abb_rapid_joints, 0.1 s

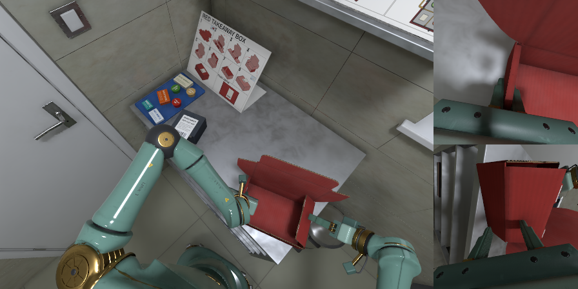R joints 33 41 -11 108 120 -106 52, 483 -215 940, 16 71 -68, -29 69 66, 54. L joints 109 10 -123 117 81 -87 150, 455 41 874, 51 6 -86, 10 -99 -1, 9. Torso joints 290. Base. Camera 253 7 1670, 38 26 -89, 51 -86 -4
T_ROB_R: MoveAbsJ [32.8,41.2,-10.7,107.9,120.0,-106.1,51.8], vmax, fine, tool0;
T_ROB_R: g_MoveTo 54.3;
T_ROB_L: MoveAbsJ [109.4,9.7,-122.6,116.9,80.7,-87.1,149.6], vmax, fine, tool0;
T_ROB_L: g_MoveTo 8.9;
Set_torso [289.7];
Set_base [0.0,0.0,0.0];

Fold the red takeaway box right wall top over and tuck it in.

T_ROB_R: MoveAbsJ [31.7,39.7,-14.2,118.3,103.2,-105.7,59.5], vmax, fine, tool0;
T_ROB_R: g_MoveTo 54.7;
T_ROB_L: MoveAbsJ [109.2,9.1,-123.2,116.9,79.9,-87.9,151.0], vmax, fine, tool0;
T_ROB_L: g_MoveTo 0.0;
Set_torso [288.7];
Set_base [0.0,-0.1,0.0];
